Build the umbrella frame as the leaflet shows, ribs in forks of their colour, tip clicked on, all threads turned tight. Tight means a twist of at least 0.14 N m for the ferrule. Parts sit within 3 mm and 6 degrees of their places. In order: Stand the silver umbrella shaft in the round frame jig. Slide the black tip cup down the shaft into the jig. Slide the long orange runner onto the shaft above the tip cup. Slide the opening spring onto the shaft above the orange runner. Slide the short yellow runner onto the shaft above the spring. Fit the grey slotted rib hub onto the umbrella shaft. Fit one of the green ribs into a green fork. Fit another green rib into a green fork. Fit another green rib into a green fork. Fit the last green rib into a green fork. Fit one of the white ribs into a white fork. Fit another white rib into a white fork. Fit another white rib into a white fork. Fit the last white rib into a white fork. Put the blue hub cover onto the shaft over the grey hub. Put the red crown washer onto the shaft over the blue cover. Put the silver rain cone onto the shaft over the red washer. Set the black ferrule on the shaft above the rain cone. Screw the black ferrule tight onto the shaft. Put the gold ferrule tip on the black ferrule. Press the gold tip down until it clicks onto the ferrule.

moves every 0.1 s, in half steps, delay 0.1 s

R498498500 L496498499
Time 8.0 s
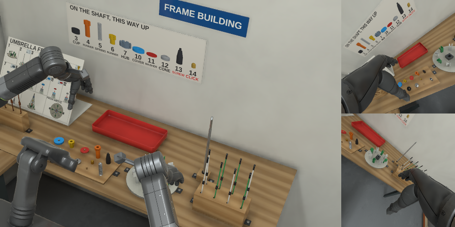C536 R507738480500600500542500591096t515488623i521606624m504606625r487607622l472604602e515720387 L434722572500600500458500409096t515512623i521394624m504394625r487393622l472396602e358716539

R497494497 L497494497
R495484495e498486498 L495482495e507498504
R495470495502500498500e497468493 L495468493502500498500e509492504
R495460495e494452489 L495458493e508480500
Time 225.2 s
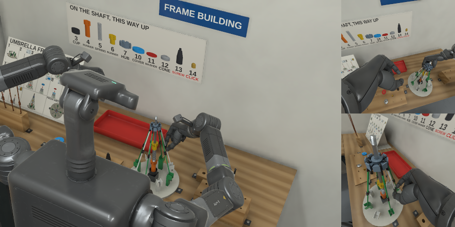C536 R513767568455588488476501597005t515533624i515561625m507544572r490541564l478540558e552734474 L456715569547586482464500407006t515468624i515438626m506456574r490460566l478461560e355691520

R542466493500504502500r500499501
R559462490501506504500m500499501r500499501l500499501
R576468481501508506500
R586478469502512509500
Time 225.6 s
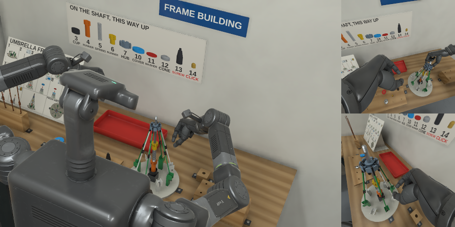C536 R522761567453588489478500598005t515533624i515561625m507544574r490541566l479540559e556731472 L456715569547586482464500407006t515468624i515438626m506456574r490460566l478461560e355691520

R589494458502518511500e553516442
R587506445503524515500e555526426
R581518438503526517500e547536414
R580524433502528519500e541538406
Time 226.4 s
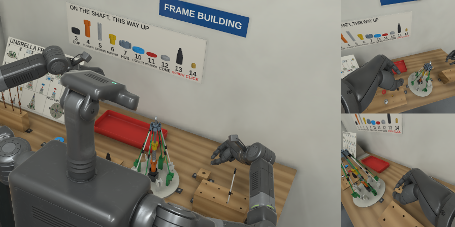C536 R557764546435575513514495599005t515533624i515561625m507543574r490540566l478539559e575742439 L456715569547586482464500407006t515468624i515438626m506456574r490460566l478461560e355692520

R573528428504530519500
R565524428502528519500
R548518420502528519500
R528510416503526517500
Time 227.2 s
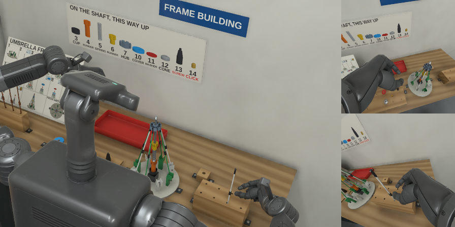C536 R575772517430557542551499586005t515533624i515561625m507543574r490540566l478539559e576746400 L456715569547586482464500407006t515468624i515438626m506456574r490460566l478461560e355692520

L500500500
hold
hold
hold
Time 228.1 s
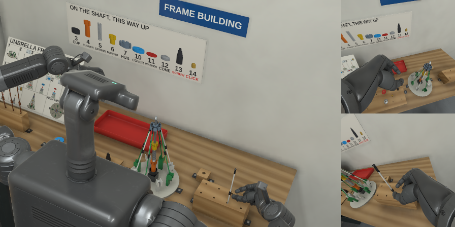C536 R573773515429556543552500585005t515533624i515561625m507543574r490540566l478539559e576745397 L456715569547586482464500407006t515468624i515438626m506456574r490460566l478461560e355691520

R495502503
R489506506502502500500
R484510509
R481510510
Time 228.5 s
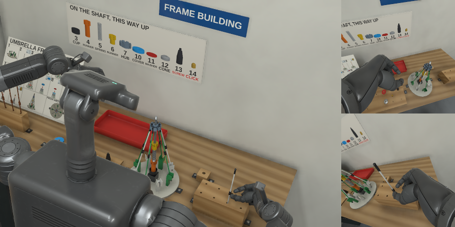C536 R571774516429555544553500585005t515533624i515561625m507543574r490540566l478539559e576746398 L456715569547586482464500407006t515468624i515438626m506456574r490460566l478461560e355691520

R486508509
R493504505
R498502502
hold
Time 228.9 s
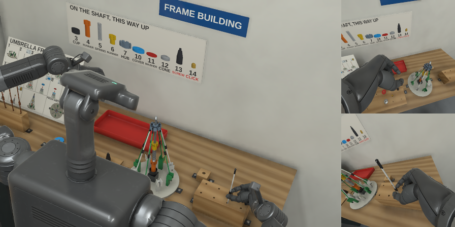C536 R569775518429555544553500585005t515533624i515561625m507543574r490540566l478539559e575747399 L456715569547586482464500407006t515468624i515438626m506456574r490460566l478461560e355691520

hold
Rt499501500i500497500
Rt500504500i501495500
Ri501495500
Ri501495500
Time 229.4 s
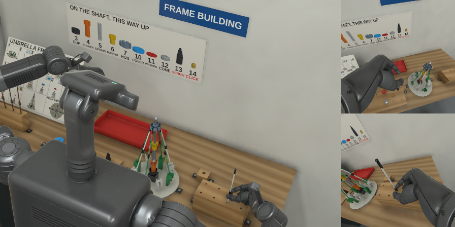C536 R569776518429555544553500585002t515534624i516559626m507543574r490540566l478539559e574748399 L456715569547586482464500407006t515468624i515438626m506456574r490460566l478461560e355691520

Rt500503500i501495500
Ri500495500
Rt499500500i500498499
Rt500504499i501494498m500500499r500500499l501500499
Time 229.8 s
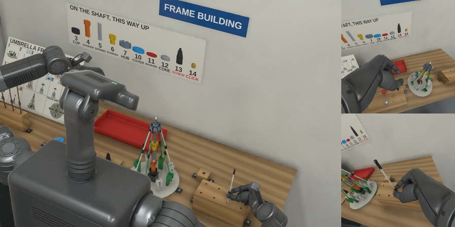C536 R569776518429555544553500585000t515537624i517554626m507543574r490540566l478539559e574748399 L456715569547586482464500407006t515468624i515438626m506456574r490460566l478461560e355691520

Rt500507497i501493497m500500497r500500497l501500497
Rt501507498
Rt501508498i501493498m500500497r500500497l501500497
Rm500500497r500500497l500500498
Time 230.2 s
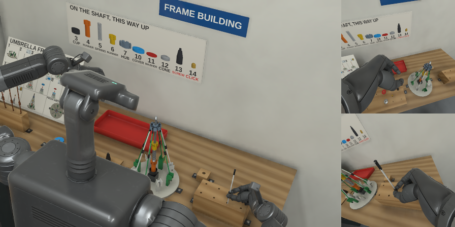C536 R569776518429555544553500585000t515537624i516553625m507543571r490540563l479539557e574748399 L456715569547586482464500407006t515468624i515438626m506456574r490460566l478461560e355691520

Rm500500497l500500498
R500496500t501507498i501492497m500500497r500500497l500500498
R500486500
R500472498m500500497r500501498l500501498
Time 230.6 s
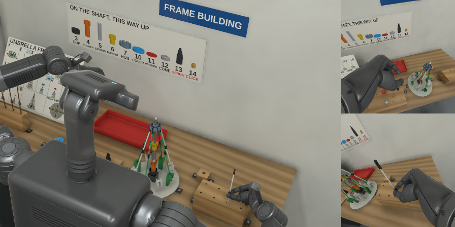C536 R569775518429555544553500585000t515537624i516553626m507543568r490540560l479539554e574748399 L456715569547586482464500407006t515468624i515438626m506456574r490460566l478461560e355691520

R500450498
R500432498
R500418498m500501498r500501499l500501499
R500412498
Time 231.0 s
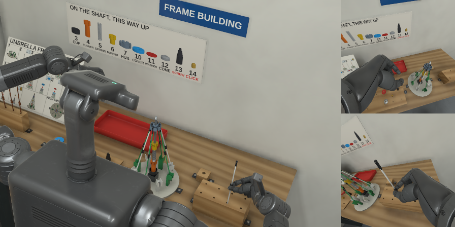C536 R569766518429555544553500585000t515537624i516553626m507543565r490541559l478540553e578743398 L456715569547586482464500407006t515468624i515438626m506456574r490460566l478461560e355691520

R496410499498500500500
R492410500r499501499
R477418503498504500500
R461432508498506498500
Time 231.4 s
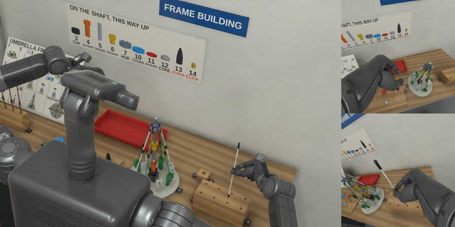C536 R568745518430556544554500584000t515537624i516553626m507544564r490542557l478541552e583735398 L456715569547586482464500407006t515468624i515438626m506456574r490460566l478461560e355691520

R443458516497512495500
R427484525493520494500
R417508533491528494500
R414522539491532492500
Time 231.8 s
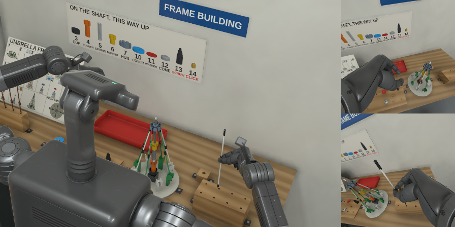C536 R555738522438561549563501578000t515537624i516553626m507544564r490542557l478541552e584734404 L456715569547586482464500407006t515468624i515438626m506456574r490460566l478461560e355691520

R414528541492534490500
R415528543490536490500
R415528543490536490500
R414530541490536490500
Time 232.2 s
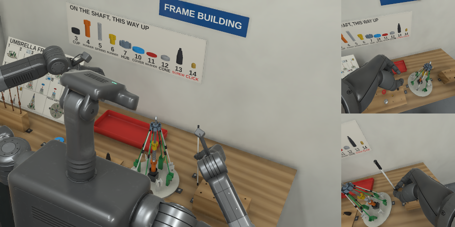C536 R537745532456568559581502559000t515537624i516553626m507544564r490542557l478541552e573750424 L456715569547586482464500407006t515468624i515438626m506456574r490460566l478461560e355691520

R414530541490536490500e406534613
R414530541490534490500e406520607
R418528540490532490500e402510596
R424528539490530490500e403500581
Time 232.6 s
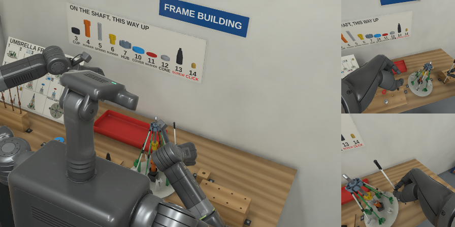C536 R521751540474574562592499539000t515537624i516553626m507544564r490542557l478541552e553758448 L456715569547586482464500407006t515468624i515438626m506456574r490460566l478461560e355692520

R437524538493524492500e419494562
R456520532497516495500
R477514524498508498500
R491508514
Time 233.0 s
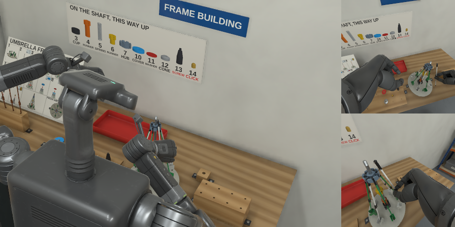C536 R507758549490579561597495522000t515537624i516553626m507544564r490542557l478541552e536757462 L456715569547586482464500407006t515468624i515438626m506456574r490460566l478461560e355691521

R499502506
hold
hold
hold
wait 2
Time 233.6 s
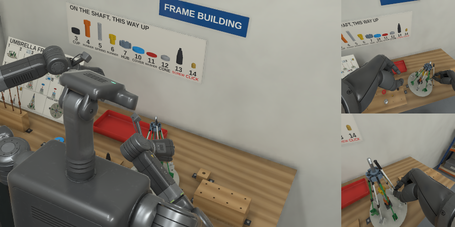C536 R506758550490579561598495522000t515537624i516553626m507544564r490542557l478541552e534757463 L456715569547586482464500407006t515468624i515438626m506456574r490460566l478461560e355691521

R503498497
hold
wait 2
R501498496500498502500i501494498
R503496495499496504500
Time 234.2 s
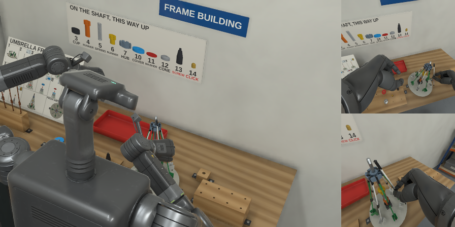C536 R506758550490579561597495522000t515537624i516553626m507544564r490542557l478541552e534757463 L456715569547586482464500407006t515468624i515438626m506456574r490460566l478461560e355691521

R503496497501496506500
R502500500501496506500
R499502504501496504500
R499502506503498503500
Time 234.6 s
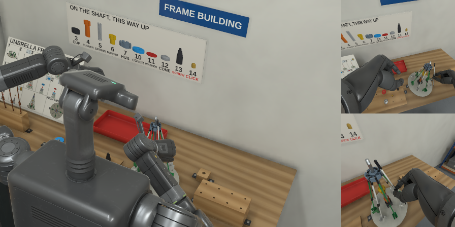C536 R506759550485578561597499525000t515537624i516553626m507544564r490542557l478541552e535758462 L456715569547586482464500407006t515468624i515438626m506456574r490460566l478461560e355691521

R498504508
R499506506
R499506504502500500500
R500508502
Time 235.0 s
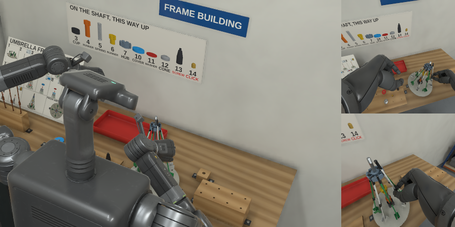C536 R505760552484577562597500525000t515537624i516553626m507544564r490542557l478541552e535758462 L456715569547586482464500407006t515468624i515438626m506456574r490460566l478461560e355691521

R500508500
R500508498
R501510496
R503510495
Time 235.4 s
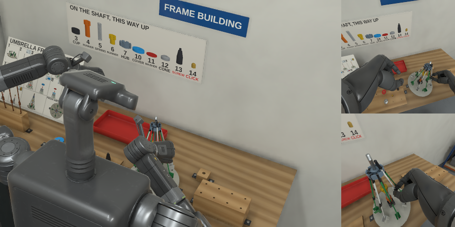C536 R505762553484577562597500525000t515537624i516553626m507544564r490542557l478541552e534759461 L456715569547586482464500407006t515468624i515438626m506456574r490460566l478461560e355691521

R503510495
R501508494
R501510496
R501510496
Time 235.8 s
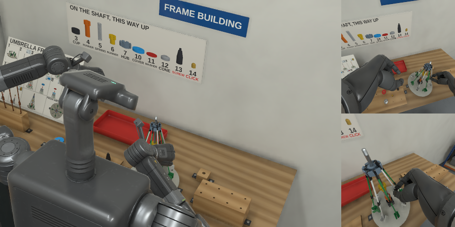C536 R505764552484577562597500525000t515537624i516553626m507544564r490542557l478541552e534760460 L456715569547586482464500407006t515468624i515438626m506456574r490460566l478461560e355691521

R503510497e504500499
R503508497
R501508496
R501508496
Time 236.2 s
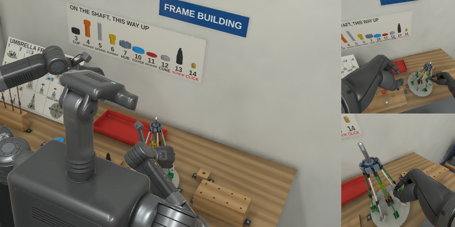C536 R506767552484577562597500525000t515537624i516553626m507544564r490542557l478541552e535760459 L456715569547586482464500407006t515468624i515438626m506456574r490460566l478461560e355691521

R501506496
hold
hold
hold
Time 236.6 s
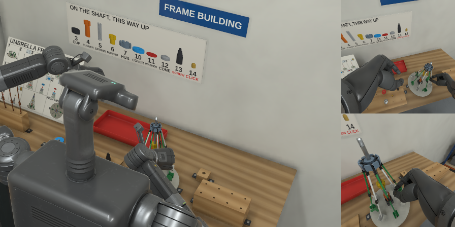C536 R506768551484577562597500525000t515537624i516553626m507544564r490542557l478541552e535761458 L456715569547586482464500407006t515468624i515438626m506456574r490460566l478461560e355691521

hold
Lt500501501i500497501
Lt500511502i499486502
Lt500527502i499470501
Lt500537499i500463498
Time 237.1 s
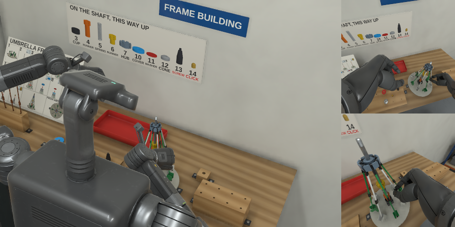C536 R506768551484577562597500525000t515537624i516553626m507544564r490542557l478541552e535761458 L456715569547586482464500407017t515474626i515429627m506456574r490460566l478461560e355691521

Lt501533496i501471496
Lt500519496
Rt502508497
hold
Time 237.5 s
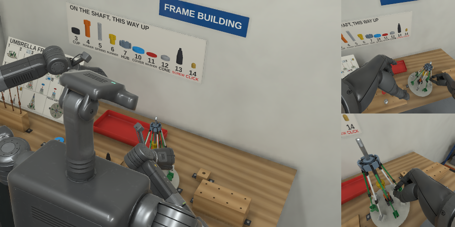C536 R506768551484577562597500525000t515537624i516553626m507544564r490542557l478541552e535761458 L456715569547586482464500407068t515509624i515397624m506456574r490460566l478461560e355691521

hold
hold
Rt501504499i501496499 L493508503500496502500t500490501i499505501
Rt500501500i500499500 L485522511499494504500t500485501i499510501
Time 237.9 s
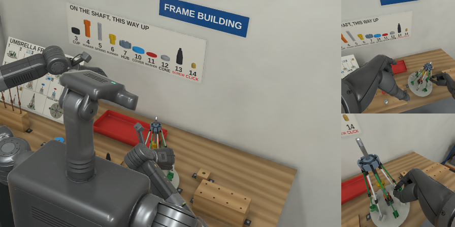C536 R506768551484577562597500525000t516538624i516553626m507544564r490542557l478541552e535761458 L456715569547586482464500407070t515511623i515396624m506456574r490460566l478461560e355691521

Rt500499500i500501500 L473542519499488506500t500485498i500512500
Rt500498500i500501500 L462556527500484508500t500488492
R503494495t500498500i500502500 L454568533500482508500t501487483i500508490
R504488491t500497500i499503500 L451574537500480510500i501511483
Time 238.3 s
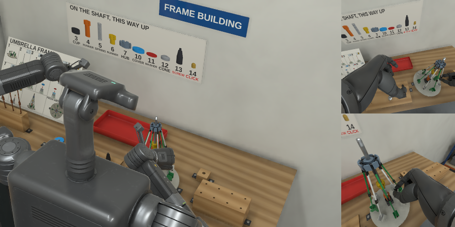C536 R506768551484577562597500525000t515536624i516555626m507544564r490542557l478541552e535761458 L450724573545588485472498404046t515494621i515410625m506456574r490460566l478461560e353693519

R507478485500498500500t500496500i499507499m500499503r500500502l500499502 L449578538499478512500t500496491i501510484
R513468478498494500500t500498500i499506499m500499505l501498503 L449576538502478511500t500498499i500499502e491504492
R522452476497486497500m500500504r500498506l501499505 L449578538502478511500t500495499i499501503m500500497r500500498l501500498
R530440474497480497500i500501500m500498504e547480498 L449576538502478511500t500499500i500501498m500501500r500499500l501500500
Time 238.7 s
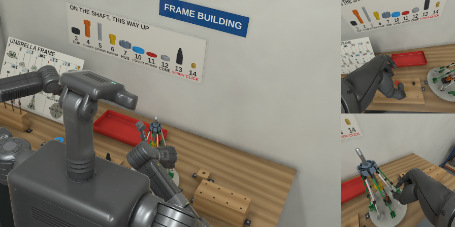C536 R507763548482577561596500528005t515532624i516561625m507543568r490542559l478540554e537761457 L437743583539592492489497401032t516484608i515419614m506456574r490460566l478461560e351696517

R538430473497474497500m500499504r500500503l500500503e560472497 L451578539499478512500t500498499i501506493m500500499r500500499l501500499
R542426474495468497500r500500502e564466495 L451576539499478512500t500498499i501504495m500500497r500500497l500500497
R546422475493464496500r500500502l500500502 L449578538500478510500t500502500i500499498m500500501r500500501l500500501
R544422477493464496500m499501502 L449576538502478511500r500500502
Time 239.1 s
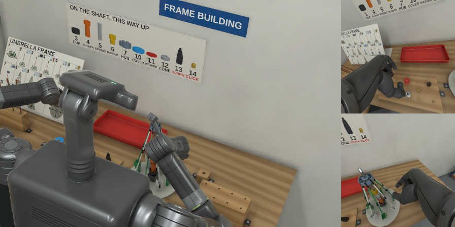C536 R515748542472580553588499548005t515532624i516561625m507542572r490541564l478539558e550755456 L426760592532595498505496400026t516481607i516425608m506456571r490460563l479461557e352698518

R544420475495466495500r500500502 L448578540501478513500m500500503r500500502l500500502
R544420475495466495500 L448578540499478512500t500501500r500500501
R544422475493466496500m500501501 L449576538500478510500
R542422476493466496500e549446500 L449576538502478511500
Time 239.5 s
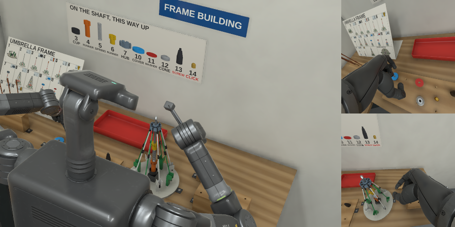C536 R524732537463583541573498569005t515532624i516561625m506543573r490541566l478540559e562746455 L414778602525597502522496402030t516484607i516422608m506457574r490460566l479461560e356703521

R540426478495468497500m500500501 L451576537502478511500
R535436479497470497500 L454572535502480511500
R526452483497478497500 L461564528500484508500
R517468487496486499500 L471556520501488506500e535524520
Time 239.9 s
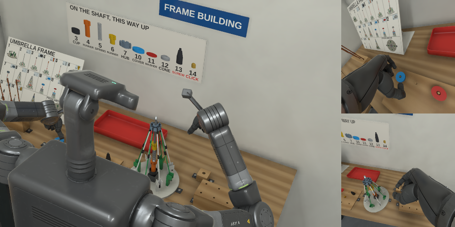C536 R532717532458586529555499583005t515532624i516561625m506543574r490541566l478540559e571736455 L403795610517598505536499407030t516484607i516422608m506457574r490460566l478461560e363709526

R508484493498494500500 L483540511501492504500
R503494497 L495522505
L498508500
hold
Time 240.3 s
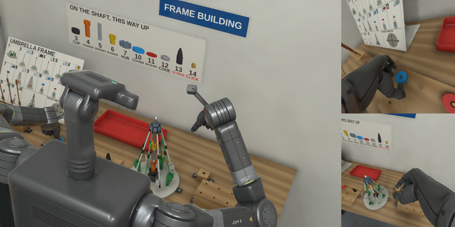C536 R533715531457587525552500586005t515532624i516561625m506543574r490541566l478540559e572732455 L400803613515599506541499409030t516484607i516422608m506457574r490460566l478461560e368713529

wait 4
L502496498
hold
L502494498
hold
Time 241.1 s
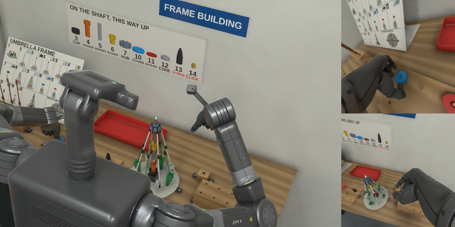C536 R533715531457587526552500586005t515532624i516561625m506543574r490541566l478540559e572732455 L400803613514599506541500409030t516484607i516422608m506457574r490460566l478461560e368714529

L501496496
hold
L500502498
L500510498
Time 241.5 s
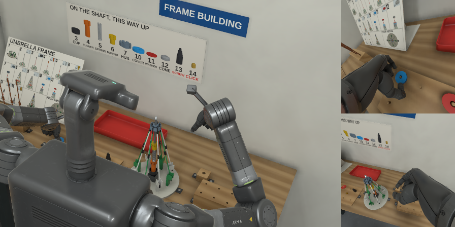C536 R533715531457587526552500586005t515532624i516561625m506543574r490541566l478540559e572732455 L400803612514599506541500409030t516484607i516422608m506457574r490460566l478461560e368713529

L503518497
L503524497
L503522497
L500514498
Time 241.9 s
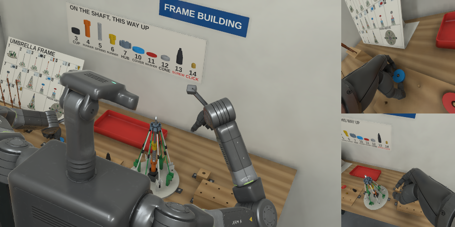C536 R533715531457587526552500586005t515532624i516561625m506543574r490541566l478540559e572732455 L401808612514599506540499409030t516484607i516422608m506457574r490460566l478461560e370716529

L500504498
L500500498
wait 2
Lt500496500i500504500
Li501504500
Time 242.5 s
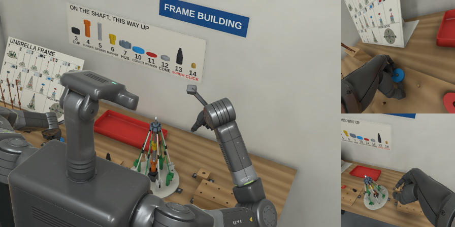C536 R533715531457587526552500586005t515532624i516561625m506543574r490541566l478540559e572732455 L400809612515599506541500409030t516484607i516422608m506457574r490460566l478461560e371717530

Lt501495500i501505500
Lt501495500i501505500
Li500505500
Lt500500499i500502499
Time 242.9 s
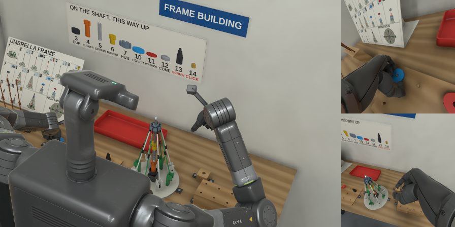C536 R533715531457587526552500586005t515532624i516561625m506543574r490541566l478540559e572732455 L401809612515599506541500409024t517480607i517427608m506457574r490460566l478461560e371717530

Lt499498499i500504498m500500498r500500498l500500498
Lt500495498i501506497m500500497r500500497l501500497
Li501505498m500500497r500500497
Lt500494499i501507499m500500497r500500497l501499497
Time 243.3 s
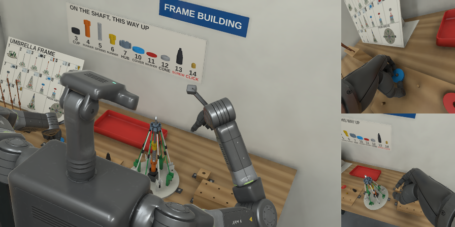C536 R533715531457587526552500586005t515532624i516561625m506543574r490541566l478540559e572732455 L401809612514599506541500409023t516480606i517428607m506457572r490460564l479461558e371717530

Lt500494499m500500497r500500497
Li501507498m500500497r500500497l500500498
Lm500500497r500500497l500500498
L500494498
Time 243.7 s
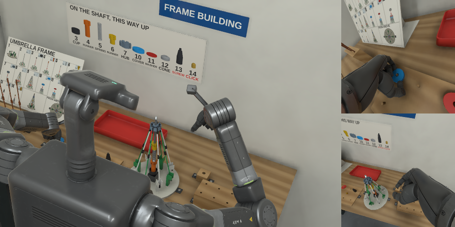C536 R533715531457587526552500586005t515532624i516561625m506543574r490541566l478540559e572732455 L401809612514599506541500409022t517479606i517428608m506456569r490460561l479460555e371717530

L500488498m500500497r500499497l500499498
L502474498502498500500
L505462497m500500497l500499498
L516450493500502500500m500499498r500499499
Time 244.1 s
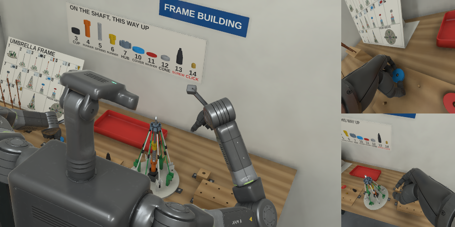C536 R533715532457587526552500586005t515532624i516561625m506543574r490541566l478540559e572732455 L400807612514599506541500409022t517479607i517428608m506456565r490459558l479459552e370716529

L530442486500506500500
L548440478500508500500
L562438470500510500500m500499499r499499499l500499499e492472500
L573436466500510500500e497472503
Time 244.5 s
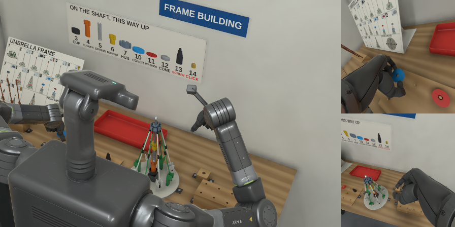C536 R533714531457587526552500586005t515532624i516561625m506543574r490541566l478540559e572732455 L406796610514599506538500408023t517479607i517428608m506455563r490458557l478459551e366711528

L577436463500512500500e503478507
L580436462500514500500
L577436463498512500500
L579436464498512500500
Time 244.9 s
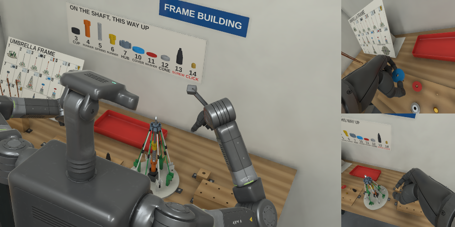C536 R533715531457587526552500586005t515532624i516561625m506543574r490541566l478540559e572733455 L422783603515599505530501405023t517479607i517428608m506455562r490458556l478458550e366706529

L579438464500514500500
L577436463500514500500e525478518
L577436463500512500500
L577436463500512500500
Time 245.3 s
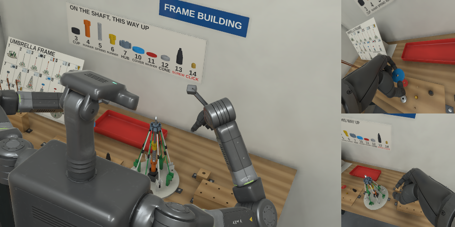C536 R533715531457587526552500586005t515532624i516561625m506543574r490541566l478540559e572732456 L439769595515599504521500402023t517479607i517428608m506455562r490458556l478458550e369702531

L579438464498512500500
L579438464498514500500
L577438463500514500500e541474519
L578438461500516500500
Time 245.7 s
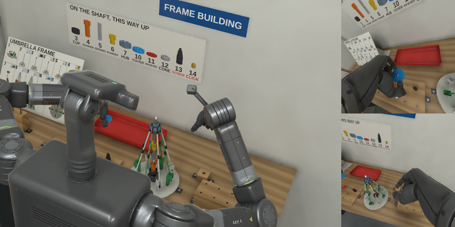C536 R533715531457587526552500586005t515532624i516561625m506543574r490541566l478540559e572732456 L456756588515599502512500401023t517479607i517428608m506455562r490458556l478458550e377699536

L578440459500520500500
L581446458500526500500
L581448456500530500500
L583448454498532500500e552472513
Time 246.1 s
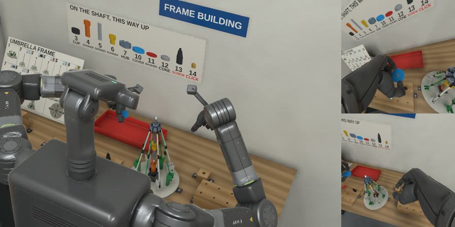C536 R533715531457587526552500586005t515532624i516561625m506543574r490541566l478540559e572732455 L473744579515599500497500400023t517479607i517428608m506455562r490458556l478458550e386694539

L583450454498534500500
L579454458500534500500
L574456459500532500500
L563468464500526498500
